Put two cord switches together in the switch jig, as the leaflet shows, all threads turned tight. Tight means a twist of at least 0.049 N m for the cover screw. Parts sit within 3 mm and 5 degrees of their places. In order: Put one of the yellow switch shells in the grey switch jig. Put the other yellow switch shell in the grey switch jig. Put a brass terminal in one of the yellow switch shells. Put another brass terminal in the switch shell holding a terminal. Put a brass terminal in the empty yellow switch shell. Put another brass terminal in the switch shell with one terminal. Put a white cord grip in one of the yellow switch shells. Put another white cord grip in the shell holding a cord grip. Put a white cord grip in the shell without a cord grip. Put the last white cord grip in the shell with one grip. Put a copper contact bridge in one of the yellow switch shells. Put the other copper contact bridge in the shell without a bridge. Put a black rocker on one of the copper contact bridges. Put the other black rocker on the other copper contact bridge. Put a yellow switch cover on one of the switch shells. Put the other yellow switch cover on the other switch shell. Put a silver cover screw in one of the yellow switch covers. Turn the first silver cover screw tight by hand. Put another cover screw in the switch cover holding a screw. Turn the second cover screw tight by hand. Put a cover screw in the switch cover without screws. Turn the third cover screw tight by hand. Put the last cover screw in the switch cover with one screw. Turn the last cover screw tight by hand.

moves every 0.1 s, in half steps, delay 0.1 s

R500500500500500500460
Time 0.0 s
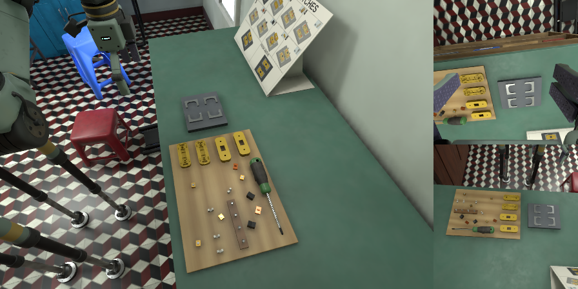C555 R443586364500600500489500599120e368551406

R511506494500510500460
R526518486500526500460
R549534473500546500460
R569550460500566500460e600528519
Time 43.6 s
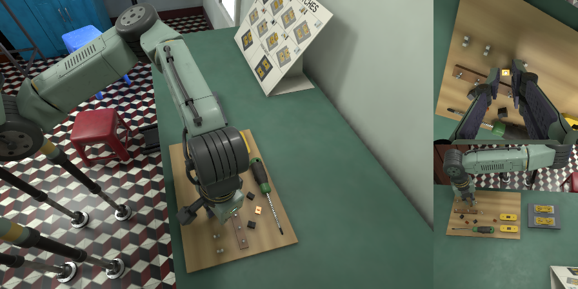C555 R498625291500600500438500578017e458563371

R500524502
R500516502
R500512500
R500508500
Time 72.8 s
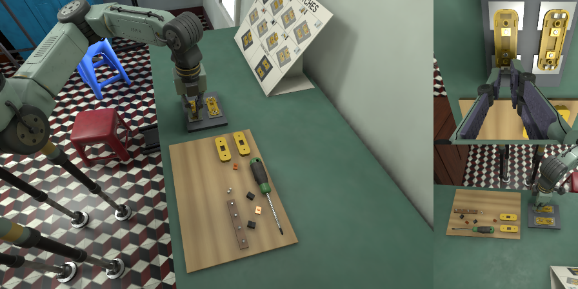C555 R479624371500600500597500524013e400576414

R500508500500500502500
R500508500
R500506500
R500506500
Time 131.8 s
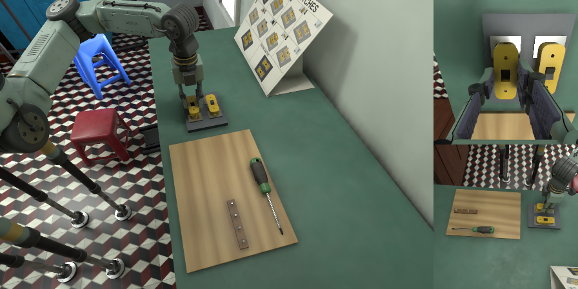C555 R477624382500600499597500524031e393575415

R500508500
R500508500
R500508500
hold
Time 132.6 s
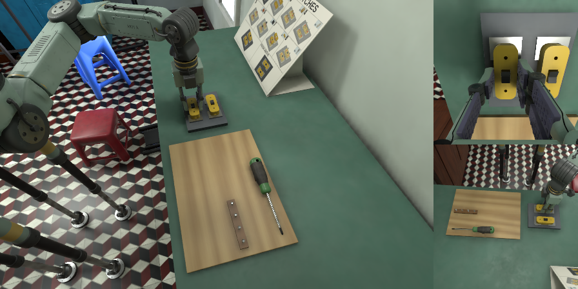C555 R477626382500600500597500524032e393576415

hold
hold
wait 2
R500488500
R501476496
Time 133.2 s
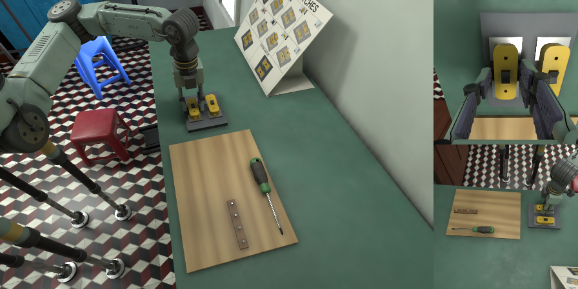C555 R477626382500600500597500524040e393576415

R507470481e515478494
R516474458500500500474e529476492
R528482425500498500500e557478486
R538488399500496500500e578478479
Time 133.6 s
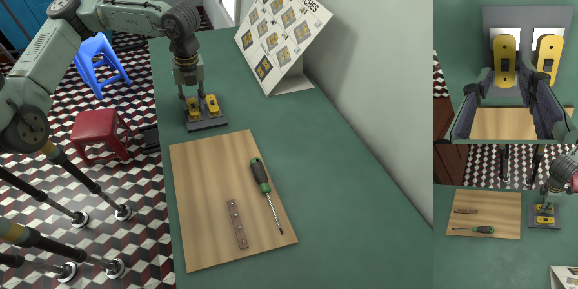C555 R479621376500600499597500524039e399571413

R542492381500496500500e593478472
R543496375500496500500e598478464
R543500375500496500500e602482457
R546500373498496500500e603484447
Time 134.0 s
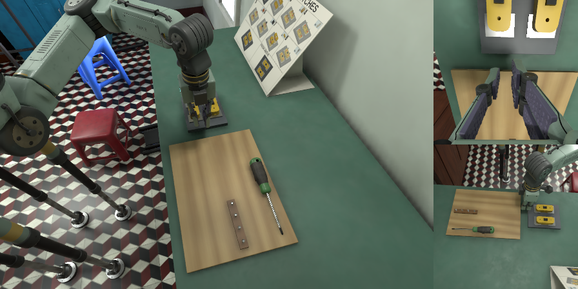C555 R487619352500600500596500527014e419567406

R546500373498496500500e602486439
R546500373500496500500e602486430
R546502373500496500500e597488424
R545502375498496498500e589492418
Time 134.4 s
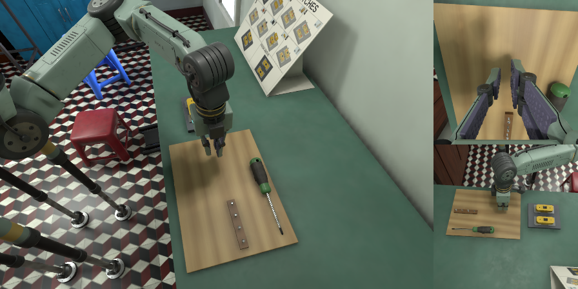C555 R497619326499600500596500529014e440564392

R542506381498496498500e582498415
R539512391500496498500e571502418
R530520420e552508437
R520524448e532512460
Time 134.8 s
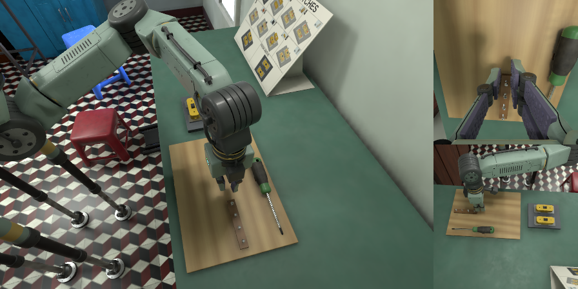C555 R505621303500600501595500532014e455564375

R510520477e512510488
R503512494
hold
R500502502
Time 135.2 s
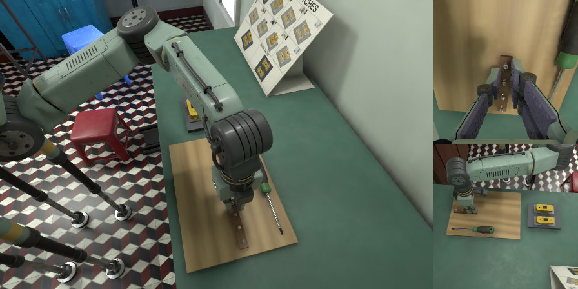C555 R507625298500600501595500532014e457565373

hold
hold
R500502500
R500506498
R500510498
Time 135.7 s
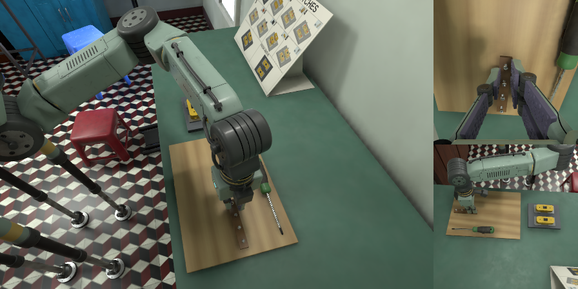C555 R507625298500600500595500532014e457565373

R500512500
R500510502
R500508500
R500504500
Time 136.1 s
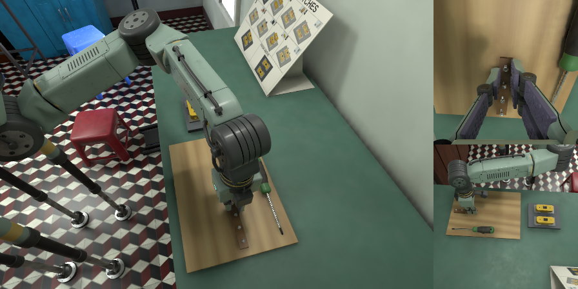C555 R507627298500600500595500532014e457566374

hold
R500502500500498500486
hold
R500500500
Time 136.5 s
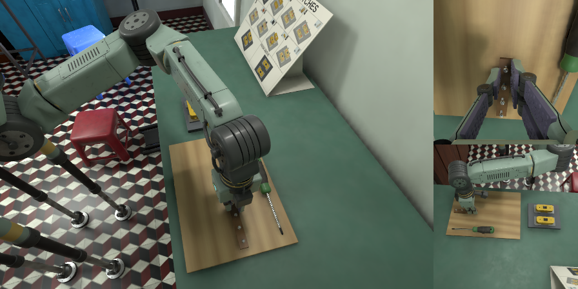C555 R507628298500600500594500533010e457567373

hold
hold
hold
hold
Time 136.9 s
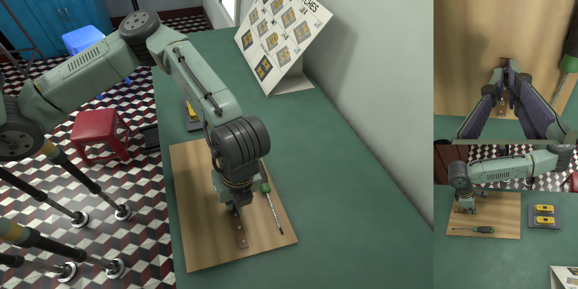C555 R507628298500600500594500533006e457567374

hold
hold
hold
R500486500
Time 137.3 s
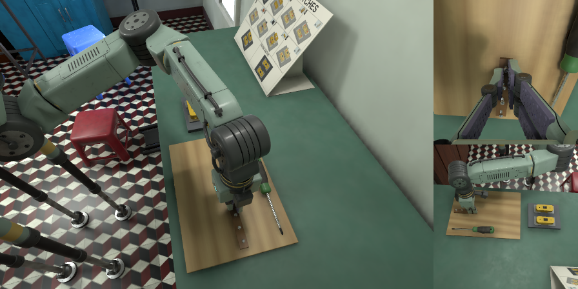C555 R507628298500600500594500533005e457567374

R500472502
R499458508
R497454522e484476512
R494454556e466476535
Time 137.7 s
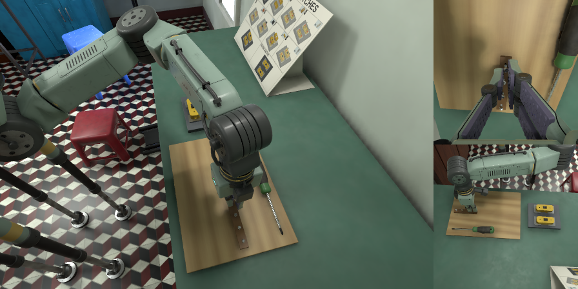C555 R507620300500600500594499533005e456564374

R488460589e449482559
R483474613e436494573
R481484623e430500574
R481494625e429508570
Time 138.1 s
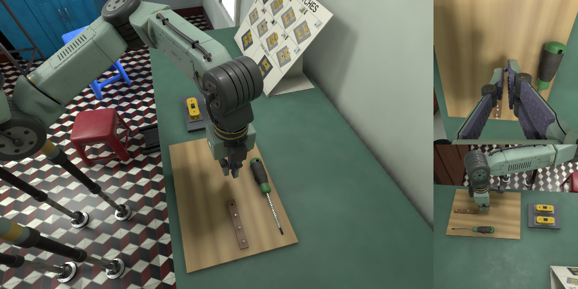C555 R503614321501600500594499533005e443562388

R481500625e428510564
R481502625e427512558
R481500625e427512552
R483502627e428514546
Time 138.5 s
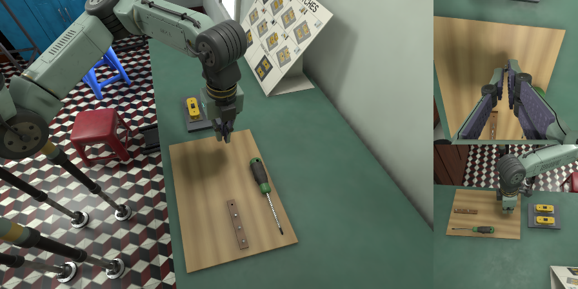C555 R499614347500600500594500533005e428564401

R483502625e431514540
R482508619e438516533
R483512609e447516526
R488520581e461514518
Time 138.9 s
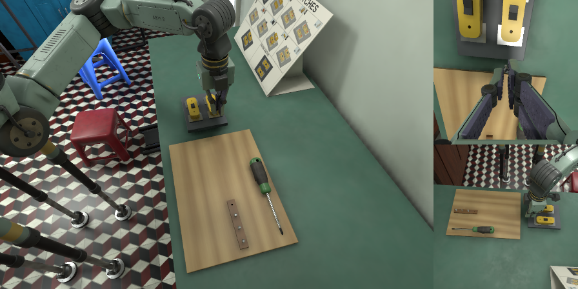C555 R496615371500600500594500533005e414568408

R492524551
R497520522
R499512506
hold
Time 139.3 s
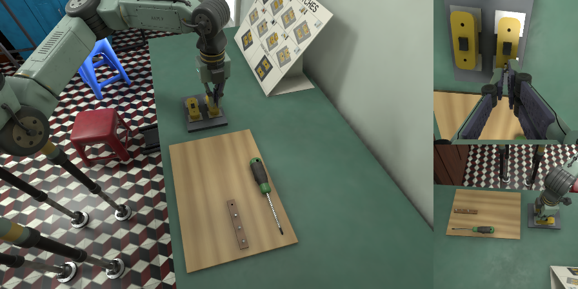C555 R495619378500600500594500533005e411570410

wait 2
R500500500
R500502500
R500504500
R500504500
R500506500
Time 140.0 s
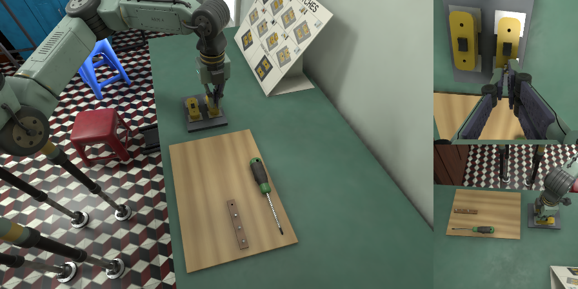C555 R495620378500600500594500533005e411570410

R500508500
hold
hold
hold
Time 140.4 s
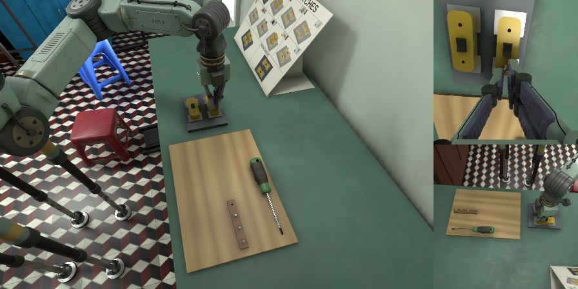C555 R495621378500600500594500533005e411571410

R500504500
R500508500
R500512500
R500510500
R500510500
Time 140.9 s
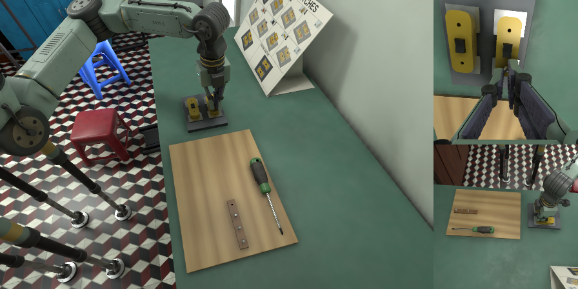C555 R495623378500600500594500533005e411572410

R500508500500508500500
R498504500500546500500e498504502
R496500499500586500500
R494500501500608500500e497516504
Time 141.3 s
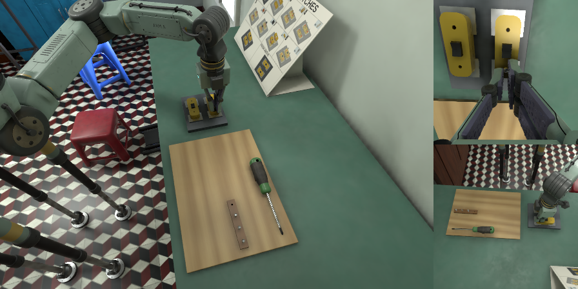C555 R495624378500600500599500512005e411574411

R494500501500612500500
R493500503500614500500e497518504
R495500503500598500510
R500500502500520500506
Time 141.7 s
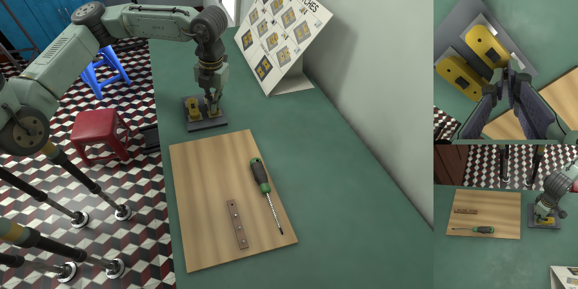C555 R493624378500600500579500439006e410577411

R502500498500436500500e505488497
R507502497500384500500
R507502497500376500500e505476495
R509502497500374500500
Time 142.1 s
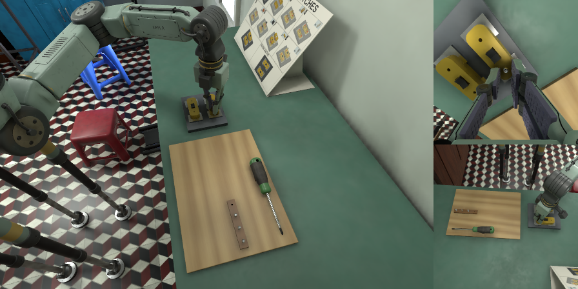C555 R494624378500600500597500478016e411575411

R506500501500388500484e503476494
R502500500500470500500
R496500499500564500500e500512502
R494500499500614500500e499520504
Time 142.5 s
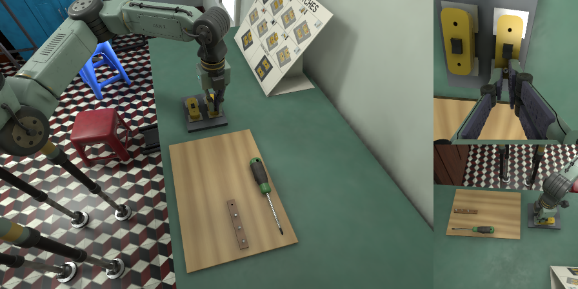C555 R495624378500600500597500523007e411574411

R494500501500626500500
R493500503500628500500e497518504
R493500503500610500510
R498500502500526500506
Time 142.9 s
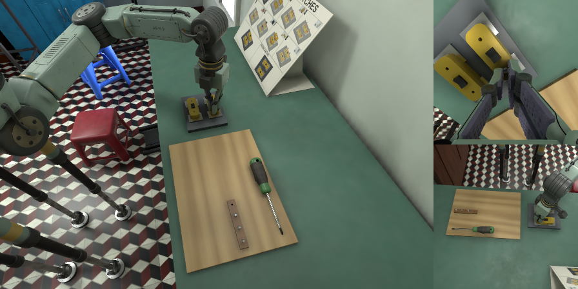C555 R493624378500600500581500441006e410577411

R502500498500438500500e500488498
R507500497500386500500
R507500497500376500500e505476495
R508500499500374500500
